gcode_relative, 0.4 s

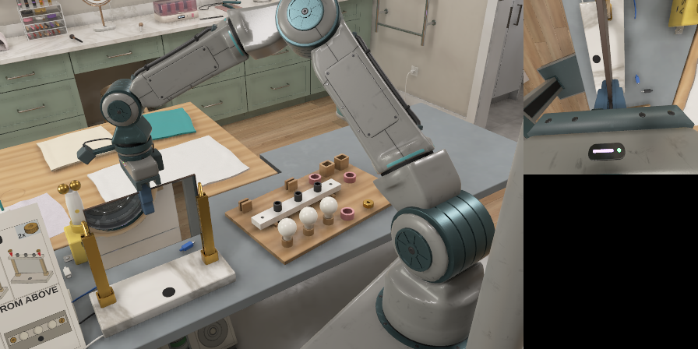R 580 185 224, 0 0 -100, 97 -26 0, 5. Camera -158 560 759, 62 -59 -51, -71 -70 -5

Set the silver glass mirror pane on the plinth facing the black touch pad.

G91 G1 X-0.3 Y-0.2 Z-44.6 A0.0 B0.0 C0.0 S0.0
